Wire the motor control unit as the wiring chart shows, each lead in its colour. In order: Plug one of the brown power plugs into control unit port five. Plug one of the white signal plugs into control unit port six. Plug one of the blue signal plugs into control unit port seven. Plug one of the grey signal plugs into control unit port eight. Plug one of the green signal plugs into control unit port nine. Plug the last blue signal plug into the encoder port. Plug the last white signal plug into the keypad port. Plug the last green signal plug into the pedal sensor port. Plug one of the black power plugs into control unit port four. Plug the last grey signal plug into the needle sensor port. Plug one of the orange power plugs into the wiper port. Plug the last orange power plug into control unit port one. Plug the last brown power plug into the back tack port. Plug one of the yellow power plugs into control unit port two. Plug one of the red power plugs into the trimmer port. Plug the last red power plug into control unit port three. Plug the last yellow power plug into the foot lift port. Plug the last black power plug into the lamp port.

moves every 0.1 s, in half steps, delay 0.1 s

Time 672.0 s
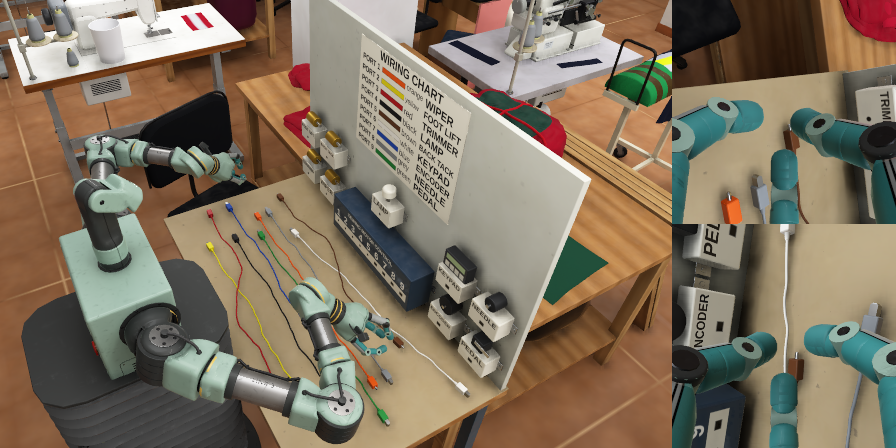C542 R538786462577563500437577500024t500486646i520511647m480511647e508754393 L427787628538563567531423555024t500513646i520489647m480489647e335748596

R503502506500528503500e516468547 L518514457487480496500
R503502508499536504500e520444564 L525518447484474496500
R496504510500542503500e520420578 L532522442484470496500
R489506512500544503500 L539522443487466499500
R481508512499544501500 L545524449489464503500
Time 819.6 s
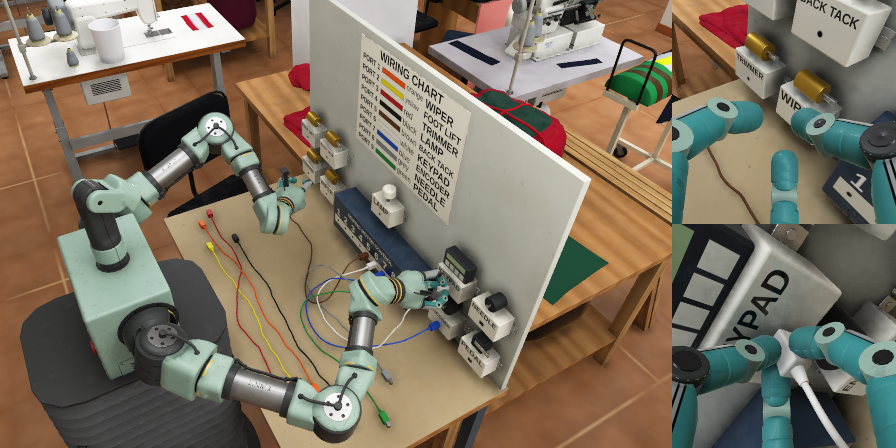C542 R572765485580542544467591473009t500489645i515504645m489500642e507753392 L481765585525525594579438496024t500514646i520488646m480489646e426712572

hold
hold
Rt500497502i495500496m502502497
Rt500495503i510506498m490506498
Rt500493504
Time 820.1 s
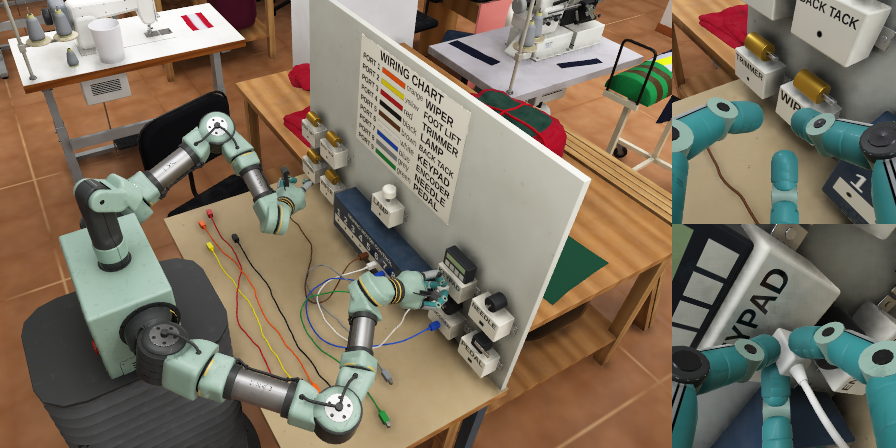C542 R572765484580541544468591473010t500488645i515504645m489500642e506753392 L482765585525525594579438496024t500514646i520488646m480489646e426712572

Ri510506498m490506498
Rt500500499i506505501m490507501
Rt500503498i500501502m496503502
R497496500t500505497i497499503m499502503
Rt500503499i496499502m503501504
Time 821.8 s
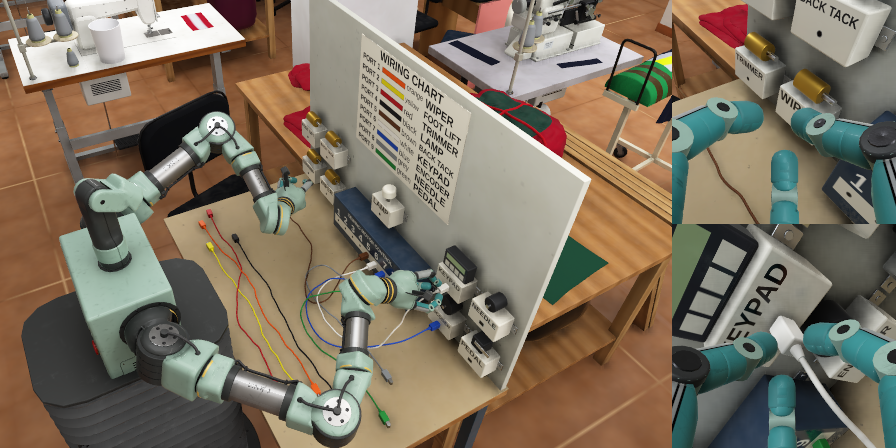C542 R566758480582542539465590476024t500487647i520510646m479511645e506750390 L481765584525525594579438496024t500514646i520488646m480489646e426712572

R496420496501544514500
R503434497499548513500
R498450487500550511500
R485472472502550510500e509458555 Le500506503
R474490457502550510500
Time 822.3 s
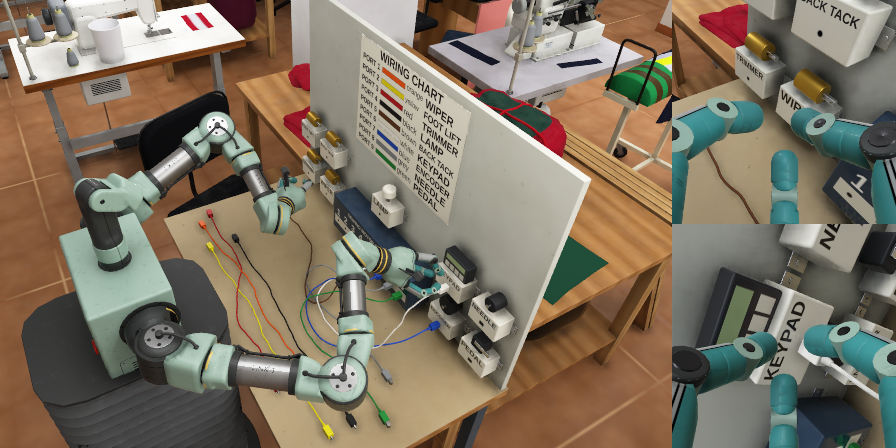C542 R566747478586549514452587489023t500487647i520511646m480511646e510741402 L482765585525525594579438496024t500514646i520488646m480489646e426712572

R462508443502550510500
R452522434502550510500
R443536426503548508500e494450489
R437546418503548508500e488424478
R431556409503550508500e481400474
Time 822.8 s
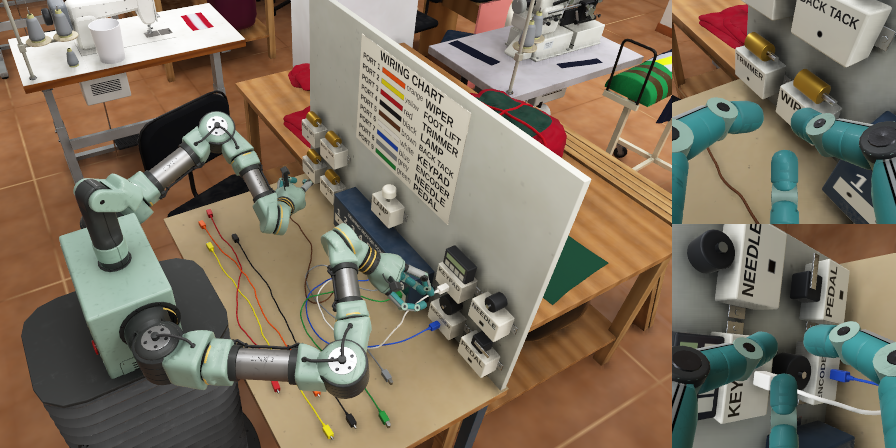C542 R557751465582555486446583509023t500487647i520511646m480511646e510733405 L482765585525525594579438496024t500514646i520488646m480489646e426712572

R428562404503552508500e478400480
R425570401503552508500
R424574402503552508500
R424578408503552508500
R426580415502552507500
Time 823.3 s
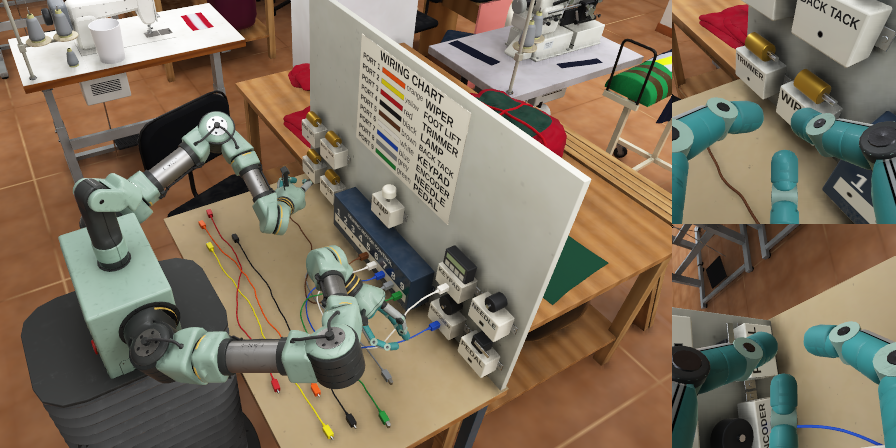C542 R543765444570559460449581530023t500487647i520511646m480511646e506715400 L481765585525525594579438496024t500514646i520488646m480489646e426712572

R429584424503552506500
R434590436503550506500
R442596454503548503500e517534532
R449598469503546503500e520548543
R461586483501538501500e520552543
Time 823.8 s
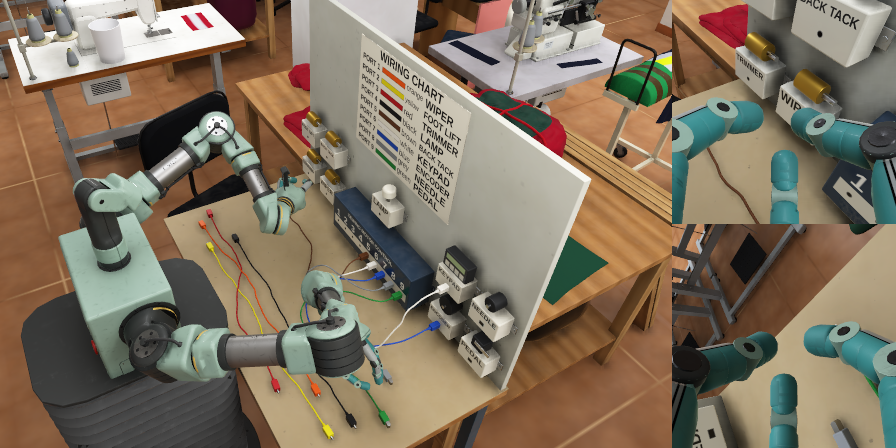C542 R529784430550562440460578548023t500487647i520511646m480511646e505712403 L481765585525525594579438496024t500514646i520488646m480489646e426712572

R470568491500530500500e516542536
R481540496500518500500
R489518498
hold
hold
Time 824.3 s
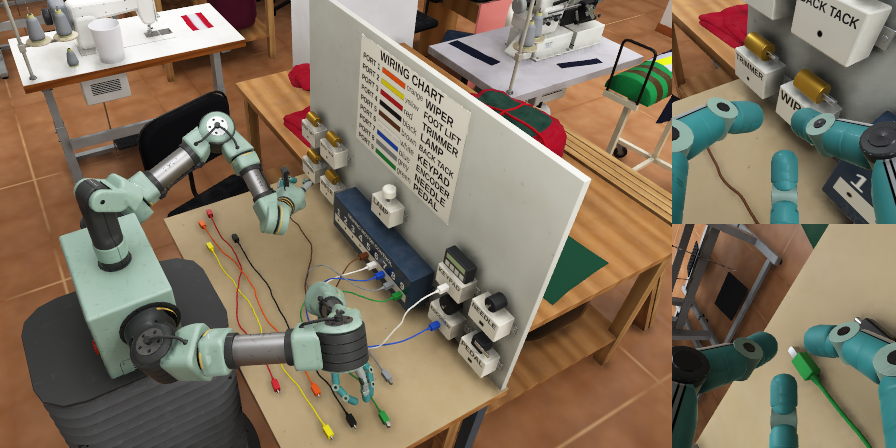C542 R524796428539562432469578554023t500487647i520511646m480511646e508720410 L482765585525525594579438496024t500514646i520488646m480489646e426712572

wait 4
R499498501
hold
hold
hold
R514508502500502500500
R534522504500504500500
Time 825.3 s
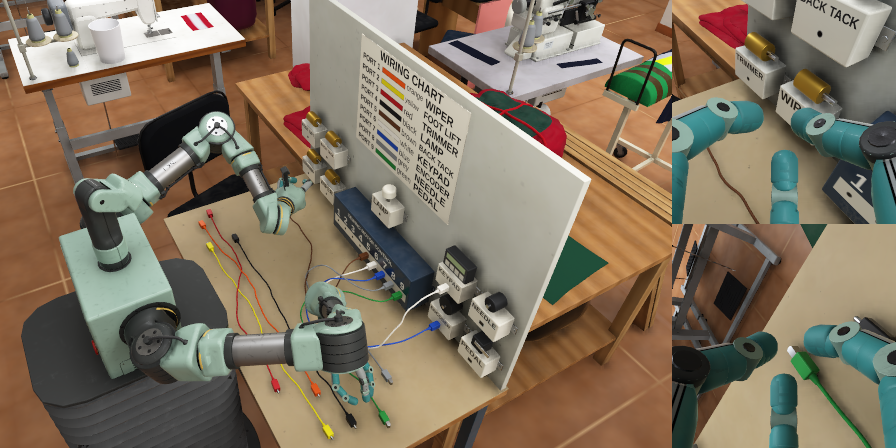C542 R524796428539563433469578554023t500487647i520511646m480511646e508720410 L481765585525525594579438496024t500514646i520488646m480489646e426712572

R556538508500506500500
R567548510500508500500
R558558508
R541564503501504499500
R520560499
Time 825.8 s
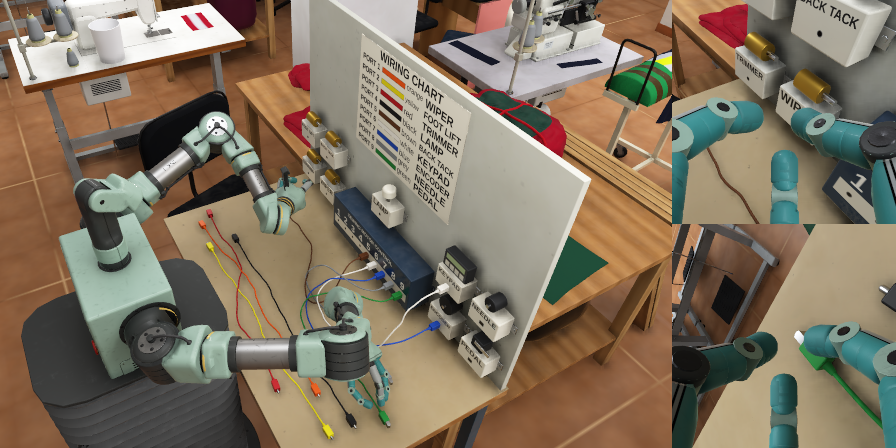C542 R535804430536563431471578556023t500487647i520511646m480511646e510729411 L482765585525525594579438496024t500514646i520488646m480489646e426712572

R507550498
R501536499e503544500
R499526499500500500500
R497514497
hold
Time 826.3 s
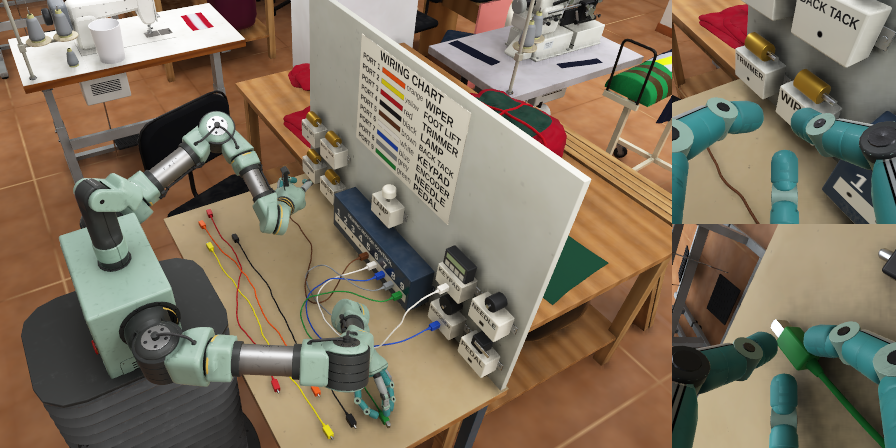C542 R538815429535563431472578556023t500487647i520511646m480511646e511740411 L481765585525525594579438496024t500514646i520488646m480489646e426711572

hold
hold
Ri497498500m503498500
hold
hold
hold
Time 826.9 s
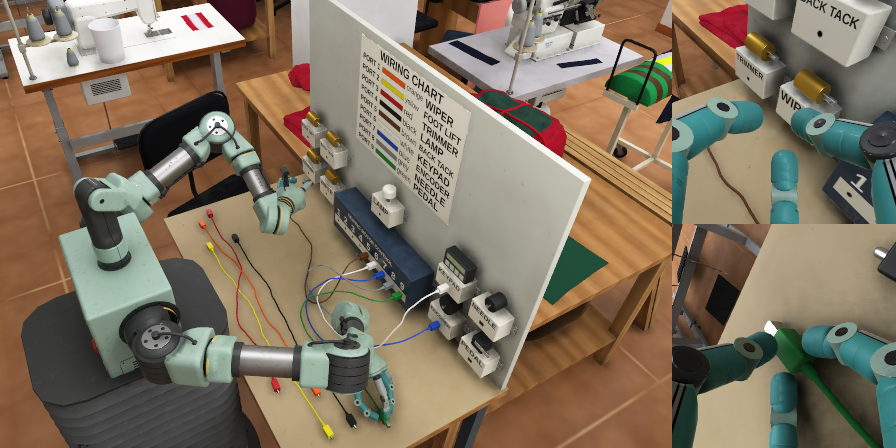C542 R538816429535563431472578556020t500487647i517510647m482510646e511740411 L481765585525525594579438496024t500514646i520488646m480489646e426711572

hold
hold
hold
hold
hold
Ri483490493m517491494
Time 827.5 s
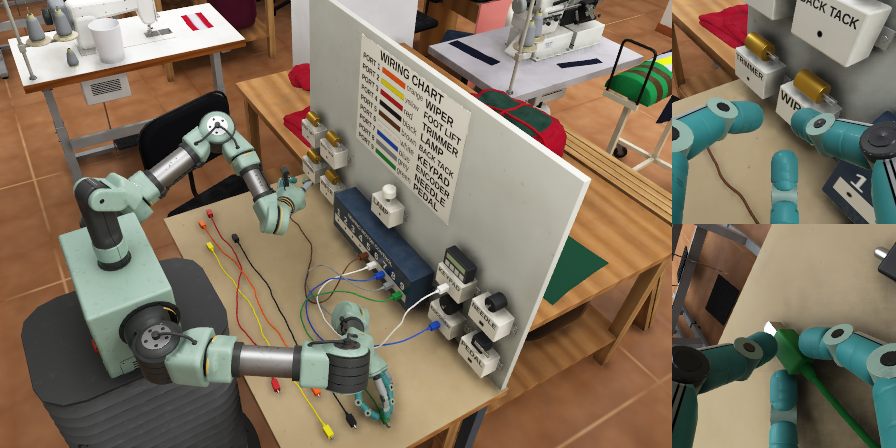C542 R538816429535563431472578556019t500487647i517509646m483509646e511740411 L481765585525525594579438496024t500514646i520488646m480489646e426711572

Ri479488487m520488487
Ri480489487m520489487
Ri478493486m522492486
Ri478496488m521496489
Rt500502499
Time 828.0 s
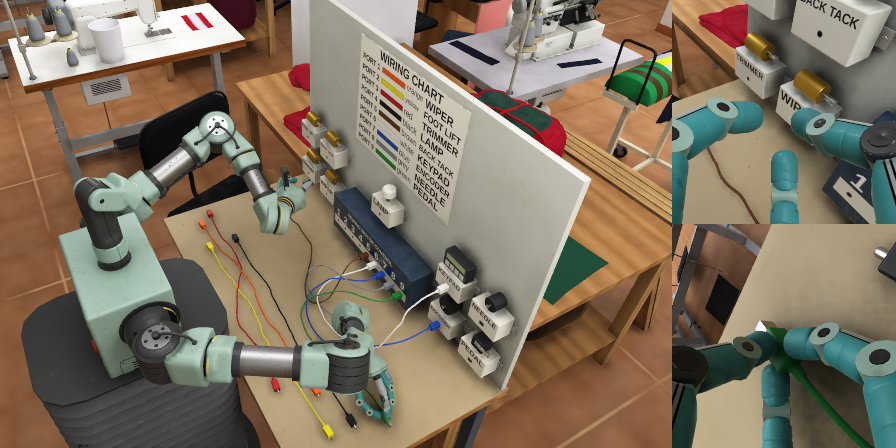C542 R538816429535563431472578556011t500486647i513501644m487501643e511740411 L481765585525525594579438496024t500514646i520488646m480489646e426711572

hold
Rt500503498
hold
hold
R495474509
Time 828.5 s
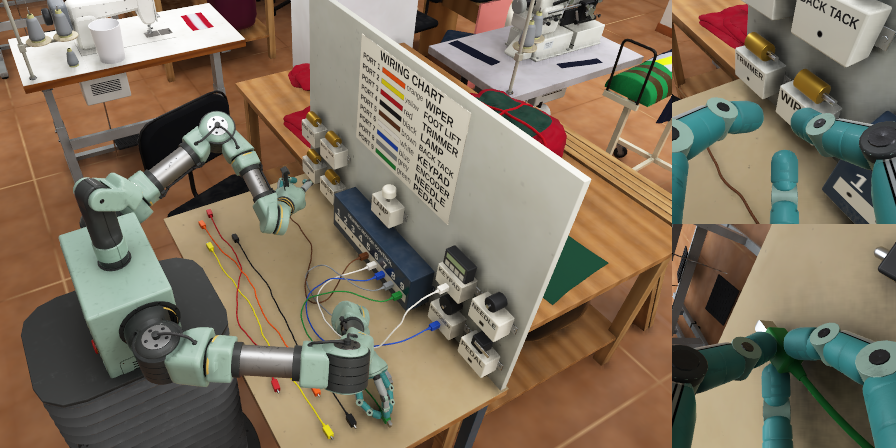C542 R538816429535563431472578556011t500486646i513501644m487501644e511740411 L481765585525525594579438496024t500514646i520488646m480489646e426711572

R491448516500498500500
R494410519494492503500
R496384513489484506500
R503366506483478509500
R508362500481474512500e484412491
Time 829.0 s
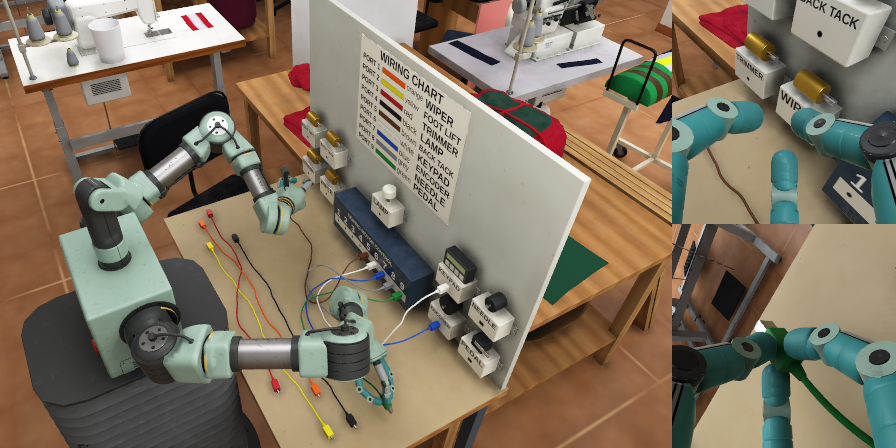C542 R537801432538561431467579552011t500486646i513501644m487501644e510731412 L482765585525525594579438496024t500514646i520488646m480489646e426711572

R513362495478470515500e481418482
R517364491475468515500e479428481
R521372495474466514500e478432485
R524384498472466512500e479438494
R530402503469466513500e483452501
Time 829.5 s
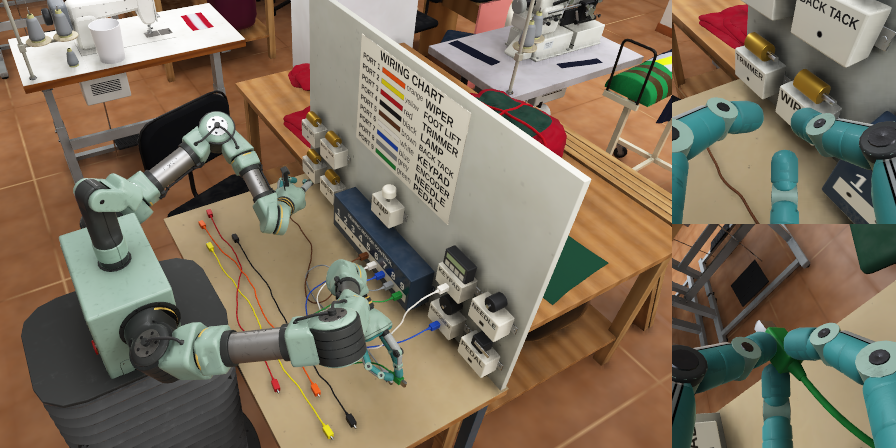C542 R541774431548555431450581529011t500486646i513502644m487501644e506713408 L481765585525525594579438496024t500514646i520488646m480489646e426712572

R533416506468466511500e486462506
R534434510466466510500e493482507
R537446513468466508500e499496507
R537456516468468508500e503506506
R540464518468468508500e507516504
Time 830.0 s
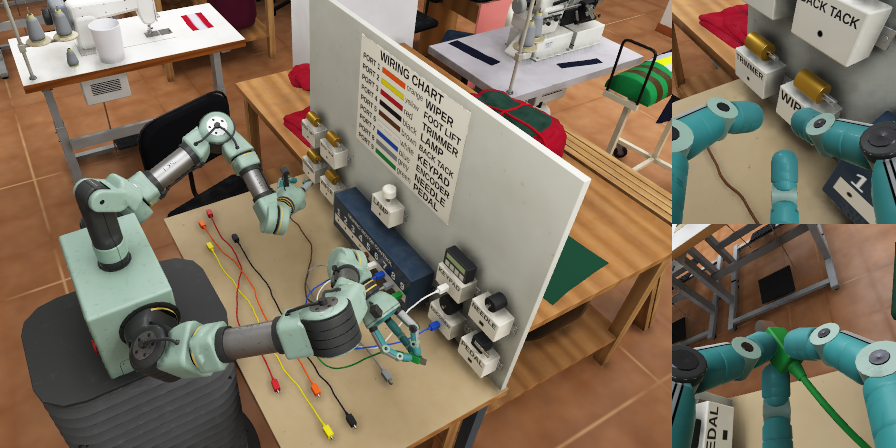C542 R549758433561543433440580497011t500486646i513502644m487501644e503705408 L481765585525525594579438496024t500514646i520488646m480489646e426712572

R540472518465468508500e510524501
R543478521465466508500e513532498
R543484521465466508500e514538497
R545488522466466507500e515544492
R542494522466468507500e517552491
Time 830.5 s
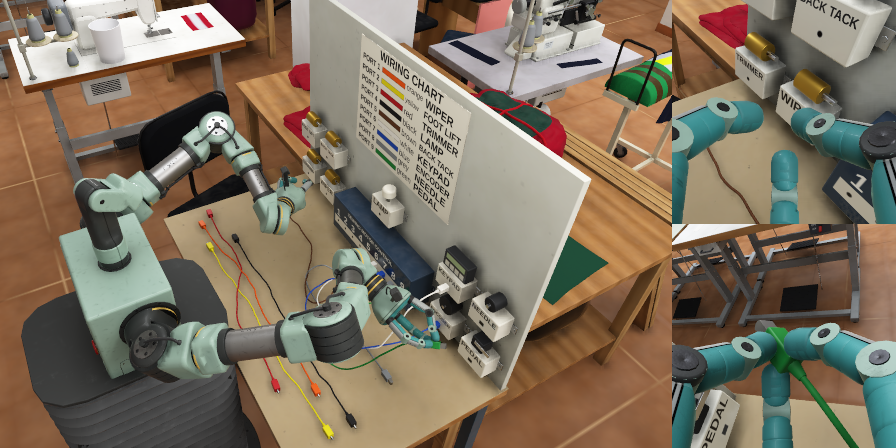C542 R559753437573532440439571464011t500486646i513502644m487501644e504708408 L481765585525525594579438496024t500514646i520488646m480489646e426712572

R542500522466468507500e518562487
R539506523465468506500
R538510521465468506500
R536518520463468504500
R533526520463466504500e509560484
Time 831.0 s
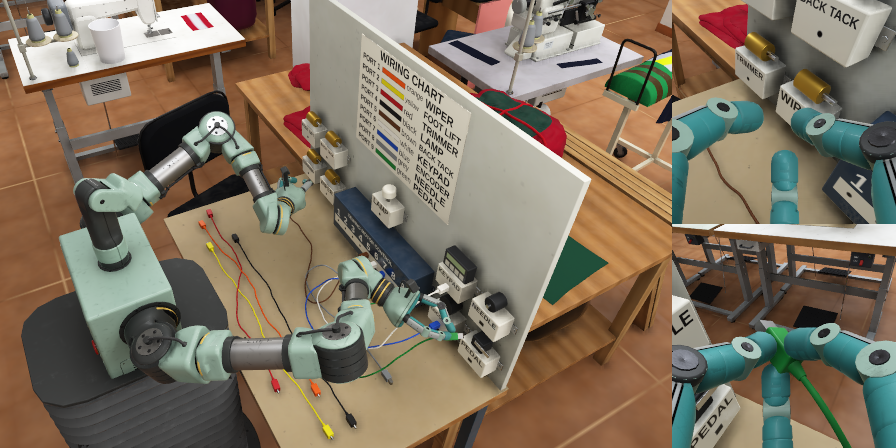C542 R569754442584522451447555435011t500486646i513502644m487501644e507719405 L482765585525525594579438496024t500514646i520488646m480489646e426712572

R529538521465466503500e506552484
R525548520463468501500e505546488
R521564519465468500500e506540503
R516580518463470499500
R509602517465470497500
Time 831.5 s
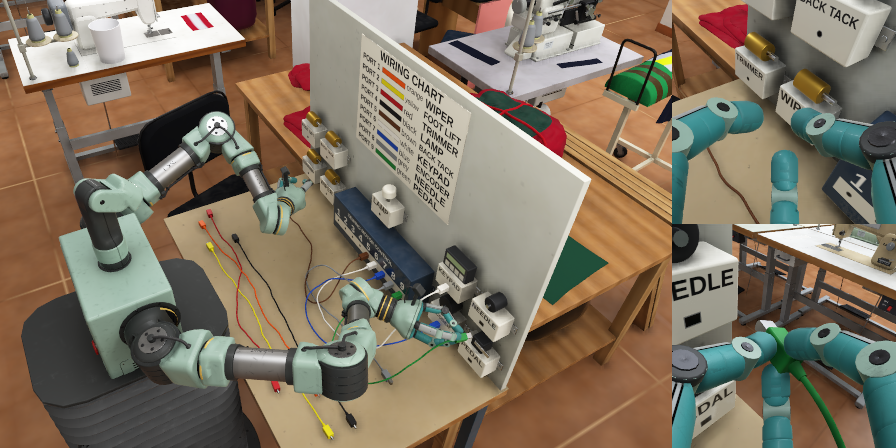C542 R576764446593513467464534413011t500486646i513502644m487501644e509729402 L482765585525525594579438496024t500514646i520488646m480489646e426712572

R502618515463470496500e507576510
R498630514464472494500e503592508
R498632514467474494500e501602514
R503620514473478494500e496598516
R509602517477482495500e495580523
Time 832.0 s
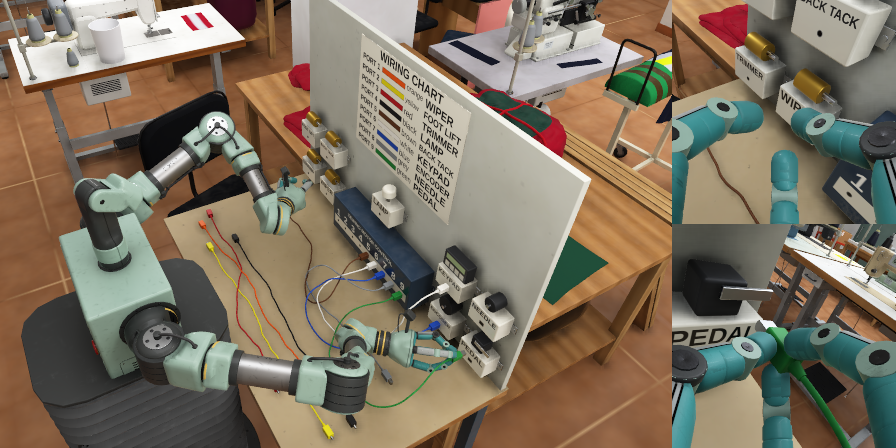C542 R577792450599503485485509402011t500486646i513502644m487501644e509748403 L482765585525525594579438496024t500514646i520488646m480489646e426712572

R518576519
R522550520
R518526513e498524523
R509508508500498500500
hold
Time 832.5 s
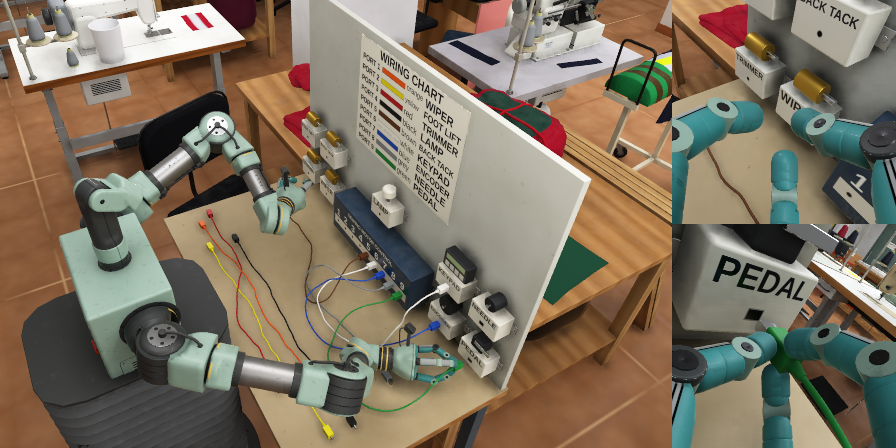C542 R581804454599501489489503401011t500486646i513502644m487501644e509757408 L482765585525525594579438496024t500514646i520488646m480489646e426712572

hold
hold
R497496500
R499496501496502499500
R504498504488504495500
R507498507486504495500
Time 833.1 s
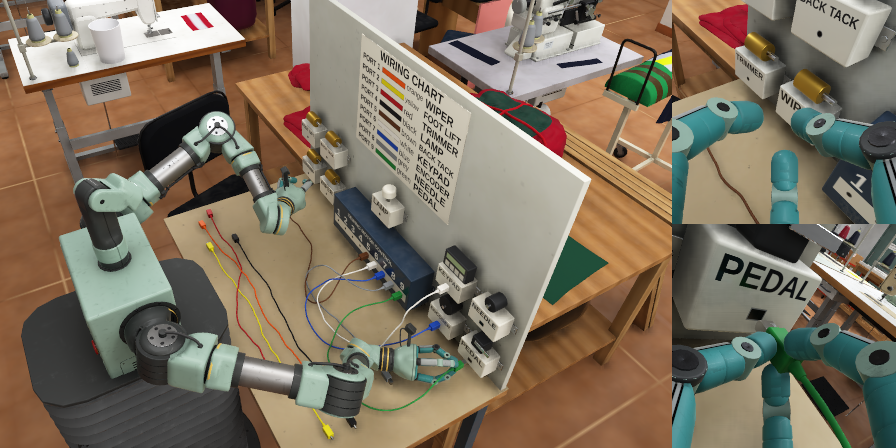C542 R582803454599500490490502401011t500486646i513502644m487501644e509757408 L482765585525525594579438496024t500514646i520488646m480489646e426712572

R507498507
R506496505
R504496504497500500500
R504496504
R504496504
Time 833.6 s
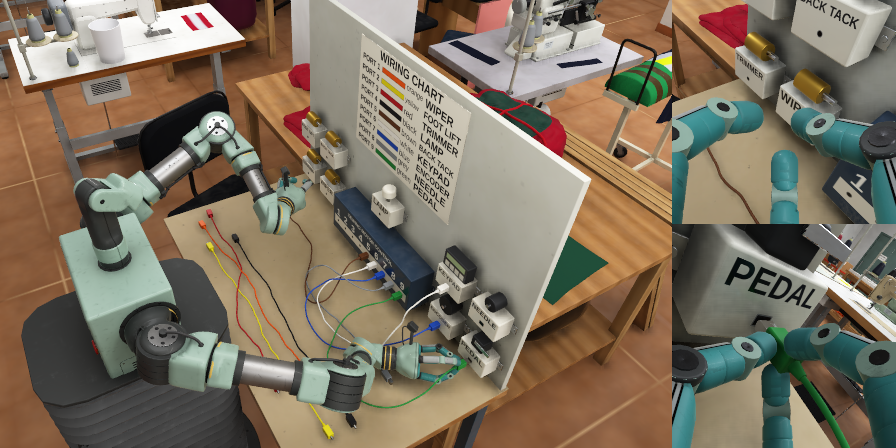C542 R584804455599498488488496401011t500486646i513502644m487501644e509758411 L481765585525525594579438496024t500514646i520488646m480489646e426712572

R504496504
R504496504
R504496504
R506496505
R506496505
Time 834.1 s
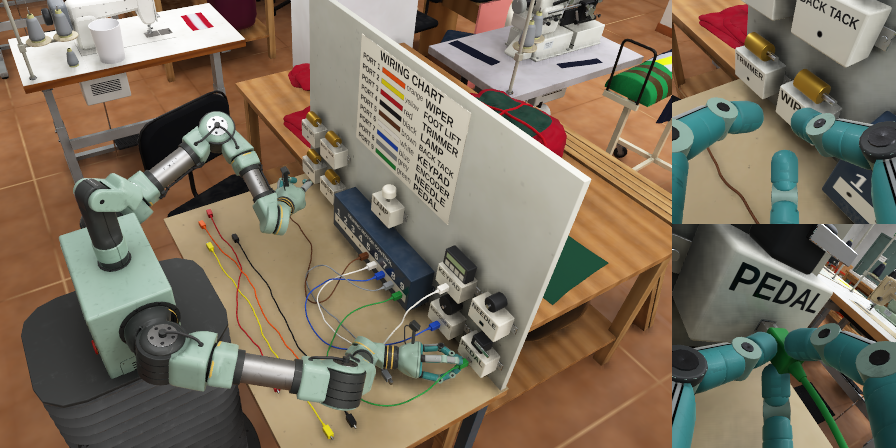C542 R585804456599498488488496401011t500486646i513502644m487502644e509758412 L481765585525525594579438496024t500514646i520488646m480489646e426712572

hold
hold
hold
hold
R501496501
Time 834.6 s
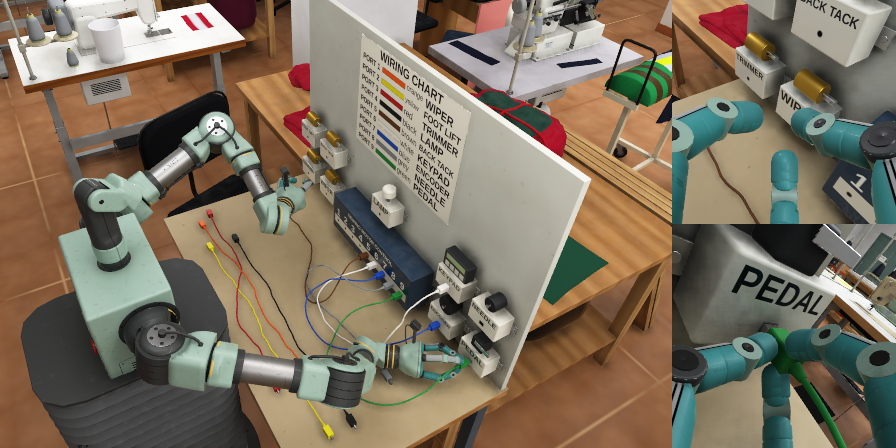C542 R586804456599498488488496401010t500487646i513503644m487502644e509758413 L481765585525525594579438496024t500514646i520488646m480489646e426712572

R501496501
R506496503500498500500t500500501
R509496505t500499502
R514494508e499506507
R517494508500498500500e499510507
R519494509e499510510
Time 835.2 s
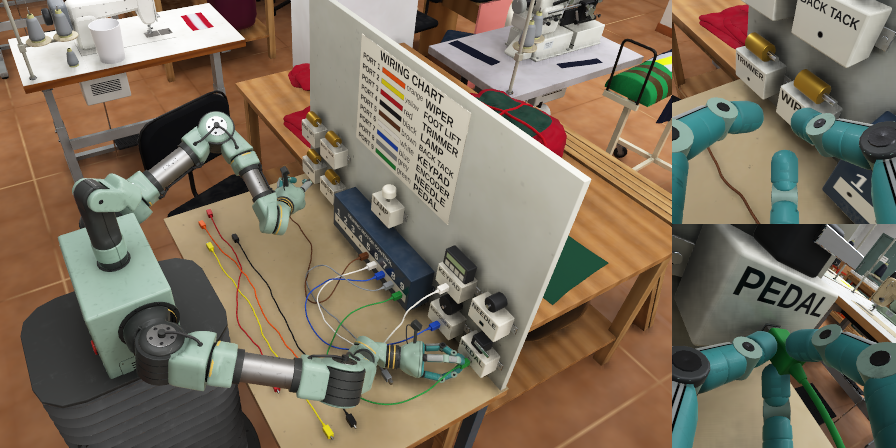C542 R587804457599498489489496401011t500486648i512503644m487502644e509759413 L481765584525525594579438496024t500514646i520488646m480489646e426712572

R522492509t500501500
hold
hold
R514494505
hold
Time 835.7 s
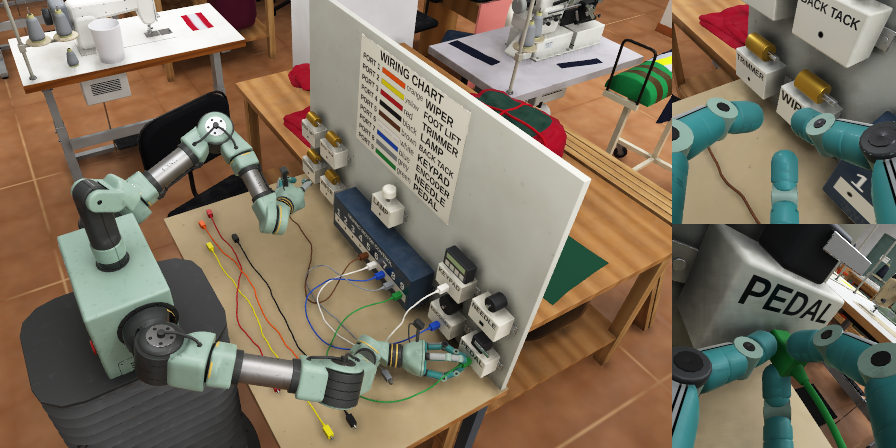C542 R588804457599498489489495401011t500486648i512504644m487502643e509759414 L481765584525525594578438496024t500514646i520488646m480489646e426712572

R509494502
R504494501
R499496499
R496496499
hold
R497496500
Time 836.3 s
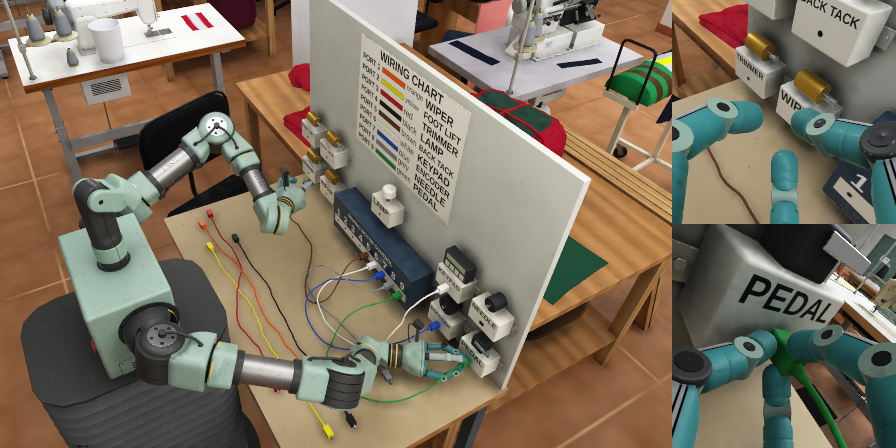C542 R588804457599498489489496401011t500486648i513504644m487502644e509759413 L481765585525525594579438496024t500514646i520488646m480489646e426712572

hold
hold
Rt500501497i510506498m490506498
Rt500502496
Rt500503495
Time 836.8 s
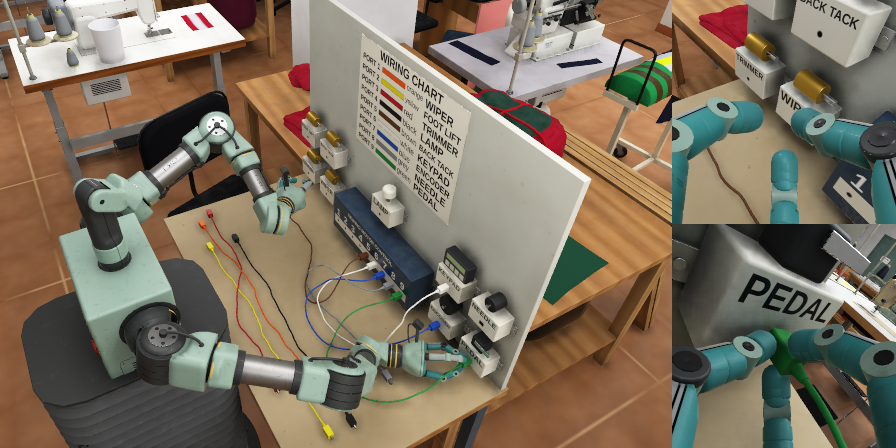C542 R588804457599498489489496401017t500487646i517506642m483504642e509759413 L482765585525525594579438496024t500514646i520488646m480489646e426712572

Rt500501498i511506499m488507499
Rt500499501i504502501m495503501
Rt500499503i500500502m498501501
Rt500499503m502499502
hold
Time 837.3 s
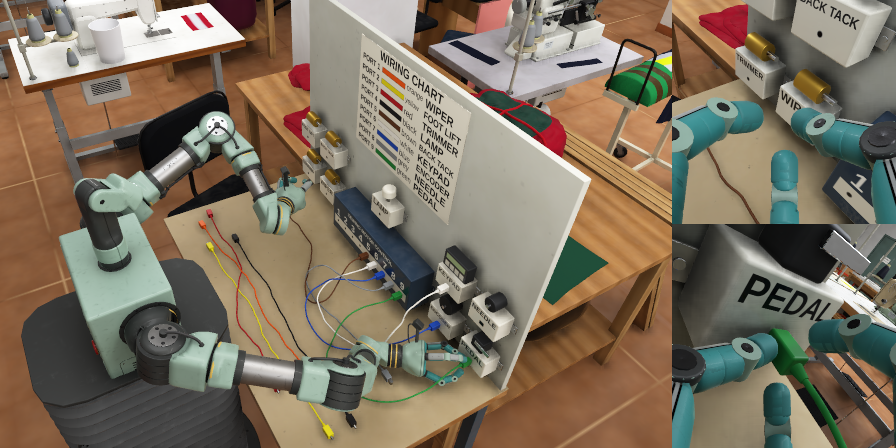C542 R587804457599498489489496401029t500487646i524510643m474509642e509759413 L481765585525525594579438496024t500514646i520488646m480489646e426712572

hold
Rt500499501
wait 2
R473496505t500501500 L496504504498498496500
R447494511t500502499 L492512512495496493500
R410488512i499500500m501500500 L489524520494494489500
R388476506t500500499i498501502m502501502 L488532527492492485500
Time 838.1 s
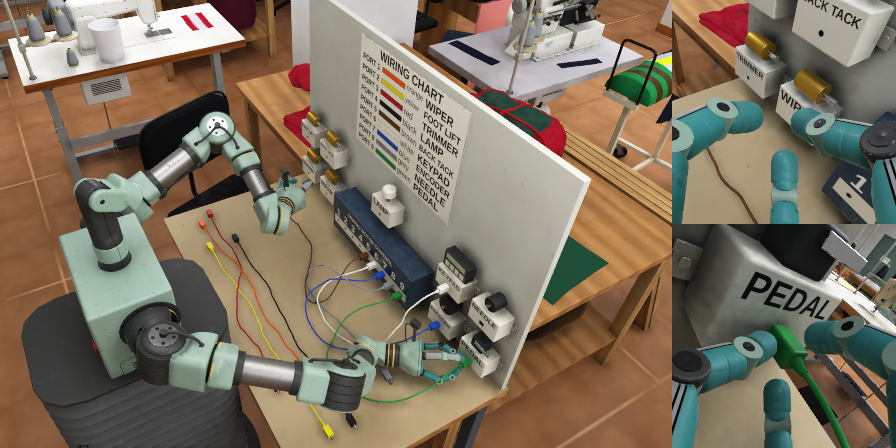C542 R584804458599498489489496401026t500486647i523509644m476508643e509760412 L481766585524526594578437497024t500514646i520488646m480489646e426712572

R386452490501502501500m503502503 L488536530492490482500
R403428473506502503500i498501502m503502503 L487538532492490482500
R433400463510504507500i498501501 L487536532492490482500
R460378461516504509500e497442435 L487536529491490483500
R482364464517506511500m501501500 L486534527489490482500
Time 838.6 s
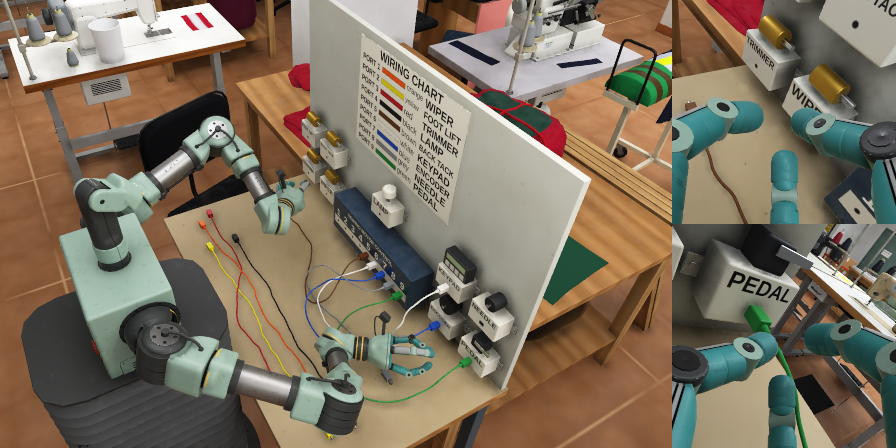C542 R564794455599501489489498401024t500487646i521511646m479511646e507760400 L479774591521528594570429506024t500514646i520488646m480489646e424718577

R490360466519506512500 L484536523489490482500
R496358466518506513500 L482532519492488482500e489534517
R499358469518506513500 L479532514494488483500
R502358469518506513500 L479528508492486485500
R503360470519506512500 L478526504492486485500
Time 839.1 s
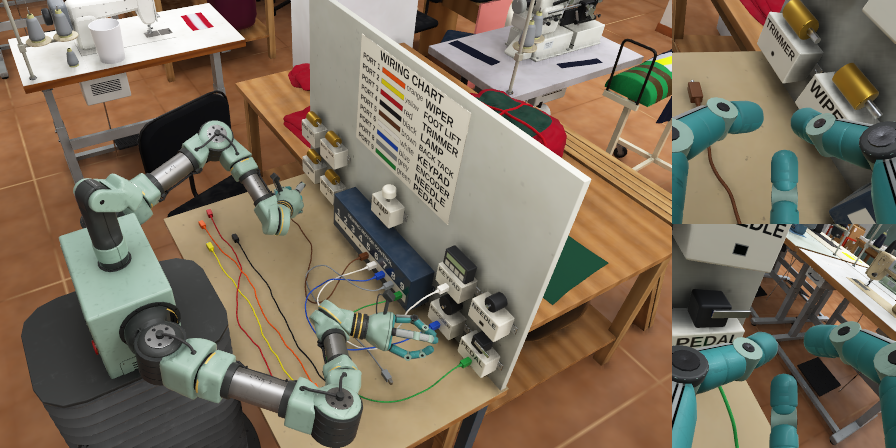C542 R562763447598513485484511402024t500486646i520511646m480512646e505742386 L476782597517532593558420517024t500514646i520488646m480489646e421725581

R502358469522508512500 L476524500492484485500
R499360469525510512500e489430485 L474524495492484485500
R492362468529514510500e490426493 L473522491494484486500
R485366469532520510500 L471520490494484486500
R476382473534524507500 L470518486494484486500
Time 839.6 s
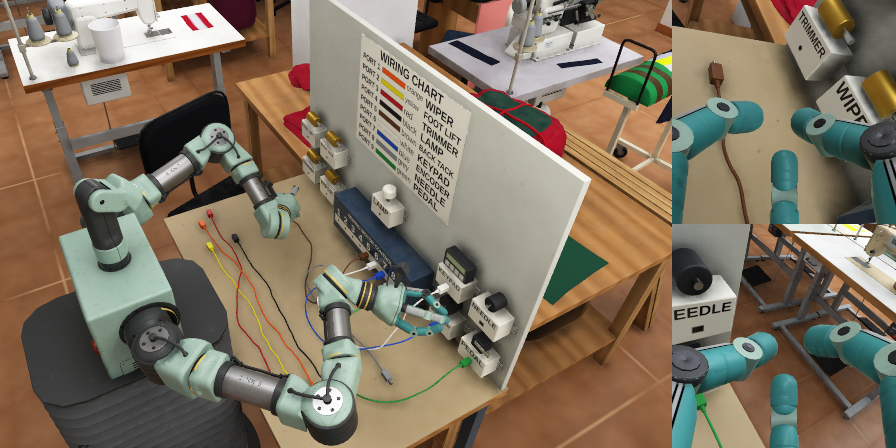C542 R563738441596523483477524406024t500486646i520511646m480512646e503731382 L472787596511535593548416526024t500514646i520488646m480489646e423726580

R468400479537526504500 L468516484494484486500
R464422483537528501500e488422519 L468514481494484486500
R460442485537532499500e477402516 L469514480495482487500
R456458489535534497500e468388517 L468514479495482487500
R452472491535534494500e458384519 L468514476494482489500
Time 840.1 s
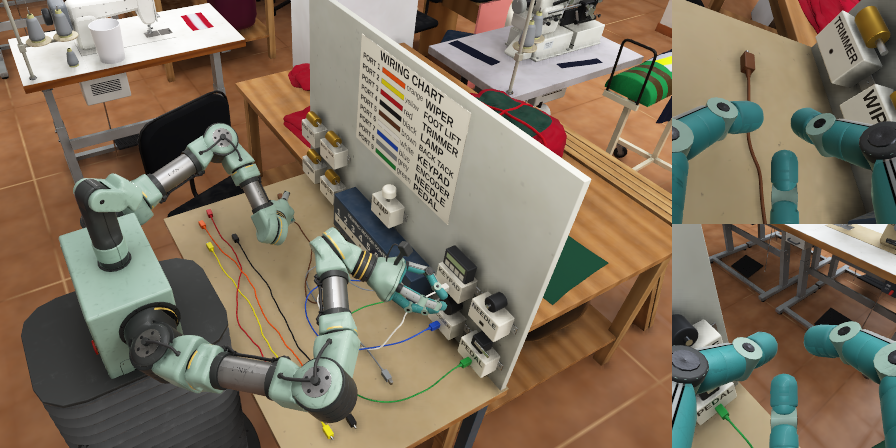C542 R556718436590533471458548423024t500486646i520511646m480512646e499709384 L465792593503538592535413535024t500514646i520488646m480489646e426723576

R450484492535534494500e454388523 L465512476492482488500
R449494494535534494500e454400529 L466512474492480488500
R447502495534536496500 L468510476494480489500
R449508496532536494500 L469510477494480489500
R448514498531536493500 L471510476494482489500
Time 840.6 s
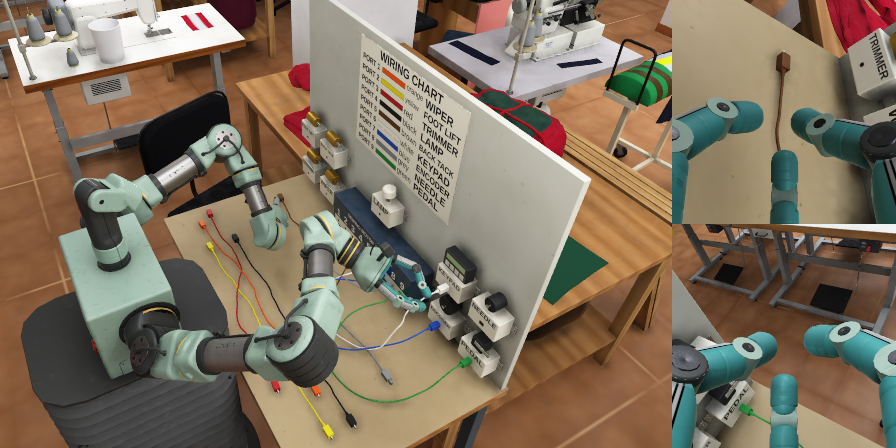C542 R547716434584537460446564446024t500486646i520511646m480512646e491692387 L459795588495542591523412542024t500514646i520488646m480489646e429721573

R449518499532536492500 L469512477494482489500
R448522501532536492500 L469510477494482489500
R449526502532536492500e478460545 L469510477494480489500
R449532505532536492500e483466545 L471508476494480489500
R451538506532536492500 L471508476495480490500
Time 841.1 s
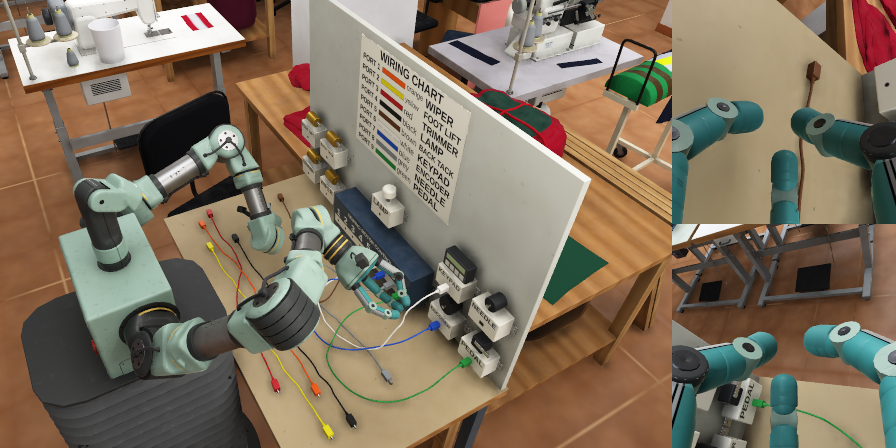C542 R537720433574543449440577478024t500486646i520511646m480512646e483678395 L453797583487547587510413548024t500514646i520488646m480489646e431719570

R454544506531536493500 L474506476494480492500
R456550509531536493500 L475506477494480492500e503502497
R458560513531536493500 L474506478494480492500
R462572517532536492500 L474506478494480492500
R468588522531536493500e526516557 L474506478494480492500
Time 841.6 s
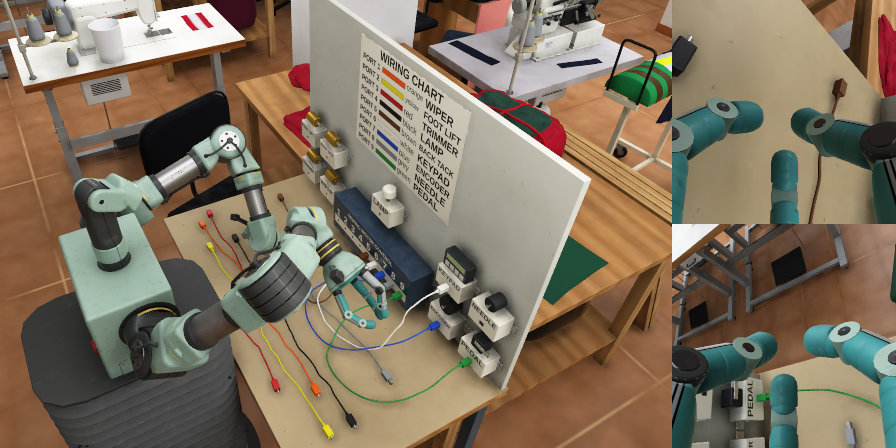C542 R527732435562553442444581515024t500486646i520511646m480512646e480673407 L447800577477552582496415552024t500514646i520488646m480489646e432718568

R476606529529534492500e550542557 L477504478494480492500
R486618533522530493500e565560563 L477506478493480490500
R496626537518526495500e575580564 L477506478494480492500
R507628539513520495500e575594564 L475506480494480492500
R513628542510516495500e572602564 L475506480494480492500
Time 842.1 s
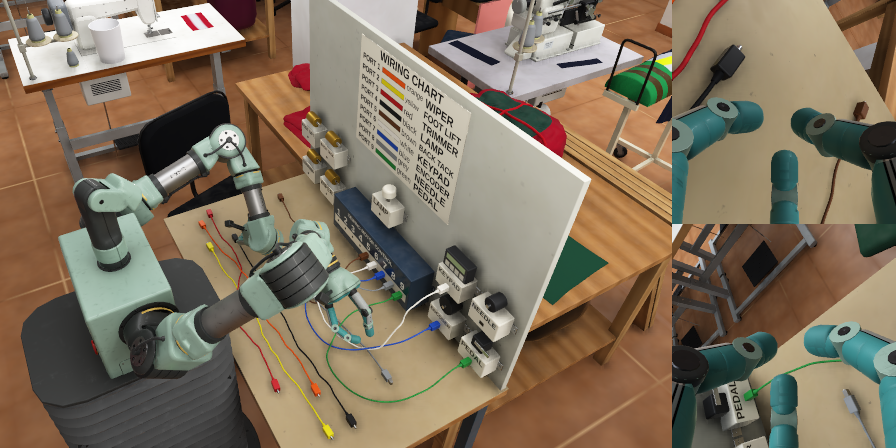C542 R523753441552560439454580539024t500486646i520511646m480512646e489680417 L442801573469556577484418554024t500514646i520488646m480489646e432717568

R517630540507514495500e569616558 L474508481494480492500
R517626540507512495500e560618556 L474512484494480492500
R517624538506512497500e552620553 L473520491494482492500
R517614538506510497500e540610548 L476528500495486493500e487534529
R515596531506508497500e528594540 L479530508e484544535
